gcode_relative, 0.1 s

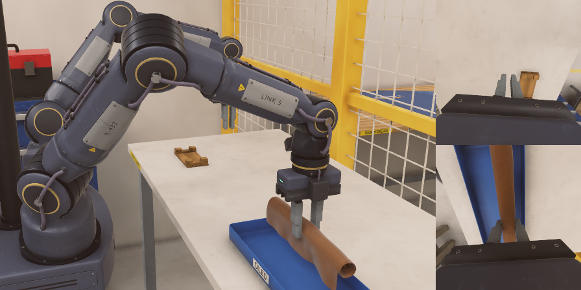R 501 -358 88, 0 0 -100, 100 0 0, 28. L 574 244 134, 0 0 -100, -100 1 0, 9. Base. Camera 49 -1123 531, 32 90 -30, 94 -34 0

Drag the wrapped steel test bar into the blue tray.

T1 G91 G1 X0.0 Y0.3 Z-5.6 A0.0 B0.0 C0.0 S0.0
T2 G91 G1 X0.0 Y0.0 Z0.0 A0.0 B0.0 C0.0 S9.7
